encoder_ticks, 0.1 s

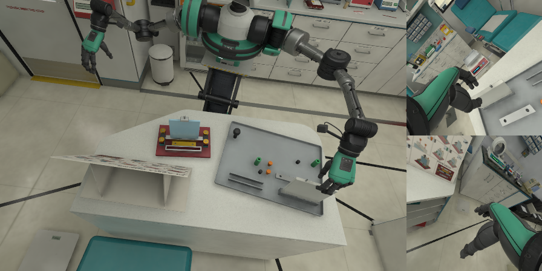R joints 4 59 41 110 60 -98 7, 399 -521 222, -1 0 -100, 98 -20 -1, 96, tips 15 -12 123, 21 106 124, 4 106 125, -13 107 122, -28 104 102. L joints 107 51 -101 49 100 -57 -5, 664 460 195, 0 0 -100, -100 2 0, 30, tips 15 -25 124, 24 -69 125, 6 -69 125, -10 -40 66, -22 -39 60. Torso joints 288. Base. Camera 1055 84 868, -55 -9 -83, -27 96 8
2093,2723,2517,3304,2733,928,2129,96,15,-12,123,21,106,124,4,106,125,-13,107,122,-28,104,102,3263,2634,895,2608,3181,1402,1997,30,15,-25,124,24,-69,125,6,-69,125,-10,-40,66,-22,-39,60,288,0,0,2048

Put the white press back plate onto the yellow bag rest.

2094,2723,2516,3304,2733,928,2129,96,15,-12,123,21,106,124,4,106,125,-13,107,122,-28,104,102,3251,2637,899,2612,3183,1411,1991,30,15,-24,125,24,-69,125,6,-69,125,-10,-40,67,-21,-39,59,288,0,0,2048
